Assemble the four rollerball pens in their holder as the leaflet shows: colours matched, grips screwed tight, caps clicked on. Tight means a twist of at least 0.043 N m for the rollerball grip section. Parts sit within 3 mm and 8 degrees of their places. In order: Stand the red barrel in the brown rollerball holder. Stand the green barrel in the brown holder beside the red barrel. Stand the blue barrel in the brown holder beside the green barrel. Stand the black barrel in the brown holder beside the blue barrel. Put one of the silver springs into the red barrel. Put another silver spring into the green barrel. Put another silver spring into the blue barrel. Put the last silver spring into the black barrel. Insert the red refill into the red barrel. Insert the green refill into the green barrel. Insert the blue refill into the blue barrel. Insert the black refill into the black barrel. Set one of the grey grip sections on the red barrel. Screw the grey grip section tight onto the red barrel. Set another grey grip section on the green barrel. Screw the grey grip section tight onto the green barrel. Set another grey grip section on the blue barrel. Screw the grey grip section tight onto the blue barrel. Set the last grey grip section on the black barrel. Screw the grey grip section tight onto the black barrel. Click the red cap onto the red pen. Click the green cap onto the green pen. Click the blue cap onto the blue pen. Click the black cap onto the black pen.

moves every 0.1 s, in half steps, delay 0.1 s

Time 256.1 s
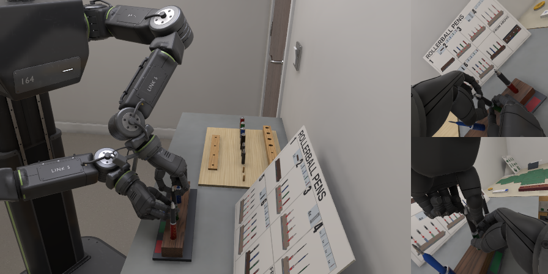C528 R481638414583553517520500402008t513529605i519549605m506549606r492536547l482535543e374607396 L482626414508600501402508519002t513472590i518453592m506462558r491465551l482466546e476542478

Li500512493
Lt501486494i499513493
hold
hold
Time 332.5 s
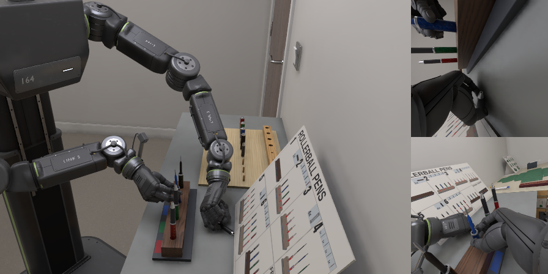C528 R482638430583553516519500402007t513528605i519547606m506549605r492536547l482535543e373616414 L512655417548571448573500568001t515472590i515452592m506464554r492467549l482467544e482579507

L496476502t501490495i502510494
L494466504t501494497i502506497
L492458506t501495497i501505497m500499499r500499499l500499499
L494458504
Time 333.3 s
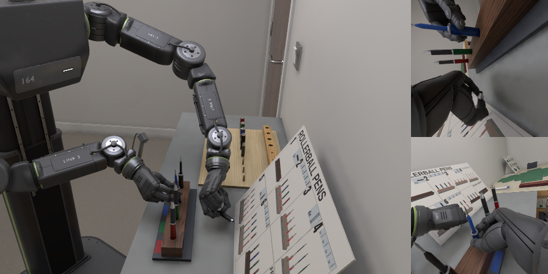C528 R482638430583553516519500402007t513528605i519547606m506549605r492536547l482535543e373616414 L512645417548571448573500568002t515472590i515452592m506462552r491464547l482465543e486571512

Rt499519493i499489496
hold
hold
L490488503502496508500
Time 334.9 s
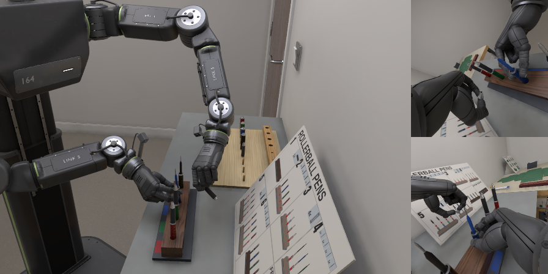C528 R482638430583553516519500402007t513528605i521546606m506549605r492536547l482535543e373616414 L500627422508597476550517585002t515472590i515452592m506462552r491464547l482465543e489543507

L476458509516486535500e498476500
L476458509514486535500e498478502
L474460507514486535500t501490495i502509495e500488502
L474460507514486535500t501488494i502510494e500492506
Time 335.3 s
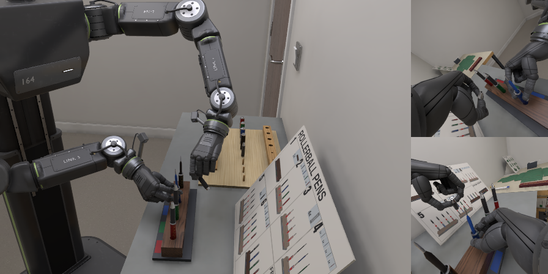C528 R482638430583553516519500402007t513528605i521546606m506549605r492536547l482535543e373616414 L495620424489598485538518591002t515472590i515452592m506462552r491464547l482465543e489539507

L474462509516486535500i502511494e500494508
L476462509516486535500t501487494i502512493e500496508
L476464509516486535500e502502506
L474468509514488535500e502506506
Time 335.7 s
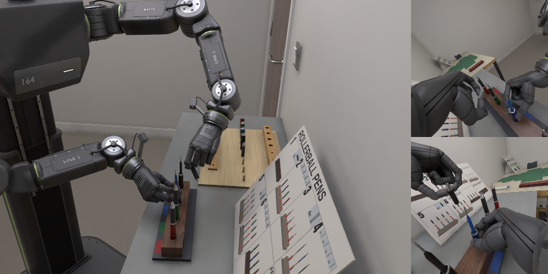C528 R482638430583553516519500402007t513528605i521546606m506549605r492536547l482535543e373616414 L491614426469595492526516595002t514472590i516452592m506462552r491464547l482465543e489538509

L474470509514486535500e503508512
L474472509514486535500e503512514
L474474509516486535500e503516516
L474478509516486535500e503516510
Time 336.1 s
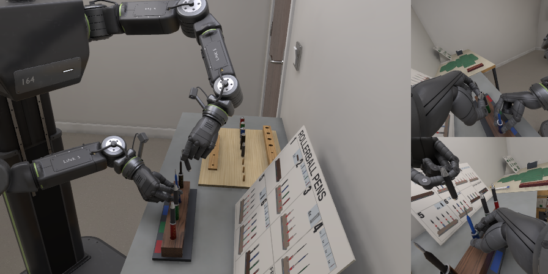C528 R482638431583553516519500402007t513528605i521546606m506549605r492536547l482535543e373616414 L486609428450586497515512598002t514472591i515452592m506462552r491464547l482465543e490539512

Rt502519493i496489495 L477482511516486535500e502514508
L475488511514486533500t501489495i502510494
L476492509514488531500t501493496i501507496
L482500507509492522500t501494497i501506497
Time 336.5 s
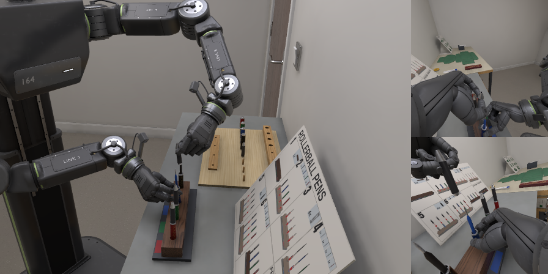C528 R482638430583553516519500402007t513528605i519547606m506548605r492536547l482535543e373616414 L482606430433575500504504600002t514472591i515452592m506462552r491464547l482465543e490541514

L490506503505496512500
L494508500
L496506500
hold
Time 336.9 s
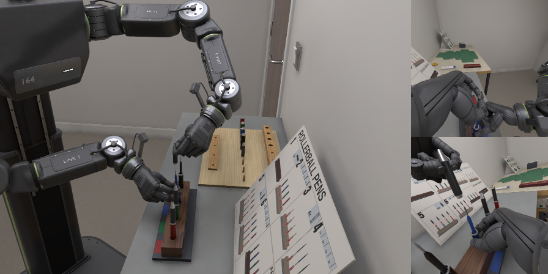C528 R482638430583553516519500402007t513528605i519547606m506548605r492536547l482535543e373616414 L481607430429571500503502600002t515472590i515452592m506462552r491464547l482465543e490542514

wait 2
L496502500500500498500
L494506500500500496500
L492508500500500494500
L492508502502500492500
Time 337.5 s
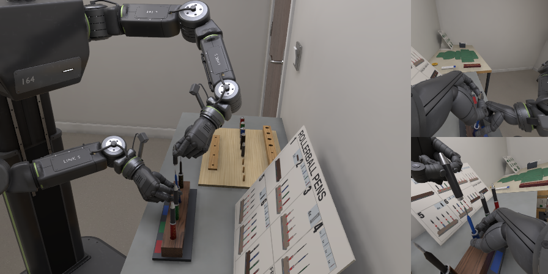C528 R482638430583553516519500402007t513528605i519547606m506548605r492536547l482535543e373616414 L481608430430572500503502600002t515472590i515452592m506462552r491464547l482465543e490542514

L494508502
L494510502502500494500
L496510500
L496510500
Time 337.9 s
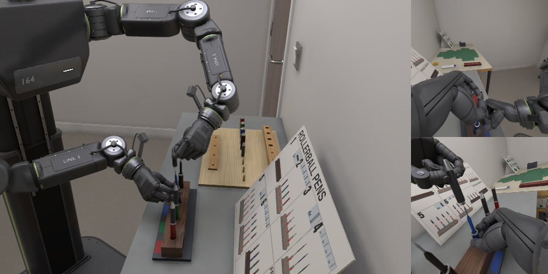C528 R482638430583553516519500402007t513528605i519547606m506548605r492536547l482535543e373616414 L480610431433574501503502600002t515472590i515452592m506462552r491464547l482465543e490542514

L496508500
L496508500
L496508500
L498506500
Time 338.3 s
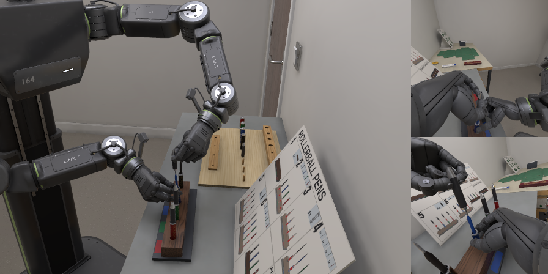C528 R482638430583553516519500402007t513528605i519547606m506548605r492536547l482535543e373616414 L480612431433575500503502600002t515472590i515452592m506462552r491464547l482465543e490543513

L496504500
L496502500
hold
hold
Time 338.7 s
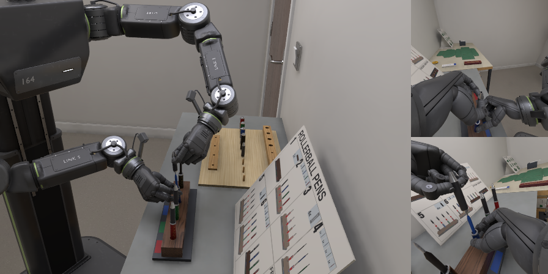C528 R482638430583553516519500402007t513528605i519547606m506548605r492536547l482535543e373616414 L480613431433575501503502600002t515472590i515452592m506462552r491464547l482465543e490544513

Rt500519493
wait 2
L498508500
L498518500
L498528500
L500530500
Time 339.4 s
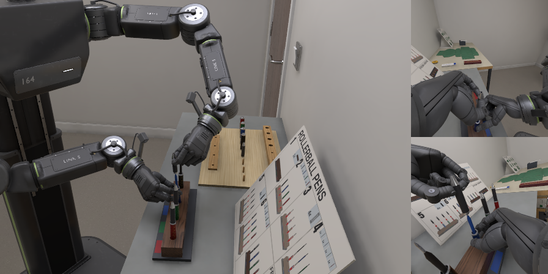C528 R482638430583553516519500402007t513528605i519547606m506549605r492536547l482535543e373616414 L480615431433574501503502600002t515472590i515452592m506462552r491464547l482465543e490546513

L500532500
L500532500
L498530500
L498526500
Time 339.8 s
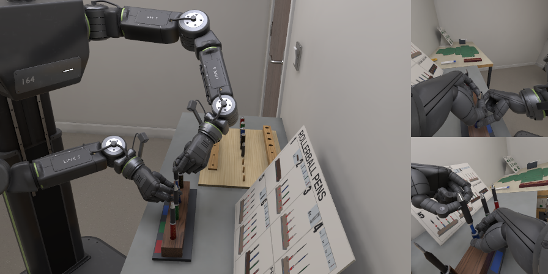C528 R482638430583553516519500402007t513528605i519547606m506549605r492536547l482535543e373616414 L481621431433574501503502600002t515472590i515452592m506462552r491464547l482465543e490550511

L498520500
L498514500
L498508500
L496506500
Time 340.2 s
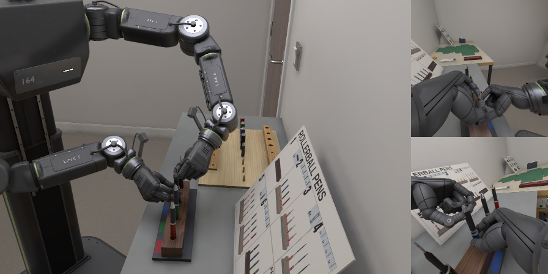C528 R482638430583553516519500402007t513528605i519547606m506549605r492536547l482535543e373616414 L481625431433574501503502600002t515472590i515452592m506462552r491464547l482465543e490553510

hold
L496502500
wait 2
Lt500497499i500503498
L498498500t499500500i500501500
L498496500t500501500i500499500
L496492500t500502500i500498500
